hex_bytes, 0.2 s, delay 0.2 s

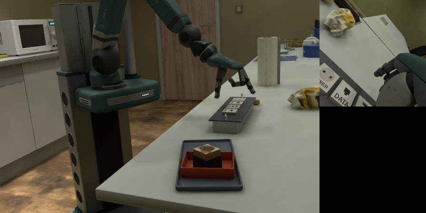R 226 229 1024, 11 98 -14, 90 -15 -42, 72, tips 15 -13 123, 16 104 124, 6 44 76. Base. Camera 318, -2 24 97, 100 8 0

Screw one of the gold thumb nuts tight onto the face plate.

85B7ED7F88148197C85FE8018B481A7F5776810800800800800800800
